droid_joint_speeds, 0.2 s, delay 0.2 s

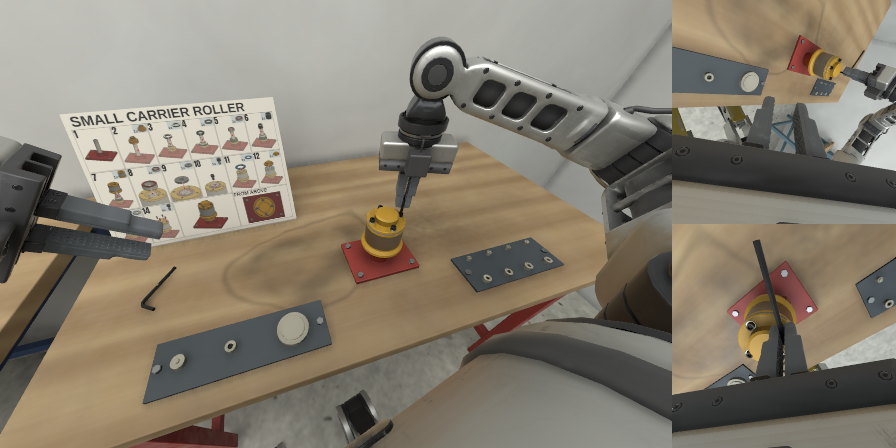R joints 78 71 -63 120 95 -106 83, 358 -304 155, -1 0 -100, -56 -83 1, 4. L joints 98 60 -80 123 122 -61 -118, 353 78 240, 1 -71 -71, 0 -71 71, 23. Torso joints 365. Base. Camera 113 -37 422, 64 -32 -70, -45 -89 0

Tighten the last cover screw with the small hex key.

[0.00, 0.02, 0.01, -0.01, 0.03, -0.01, 0.69, 0.95, 0.00, 0.00, 0.00, 0.00, 0.00, 0.00, 0.00, 0.80, 0.000, 0.000, 0.000, 0.00]
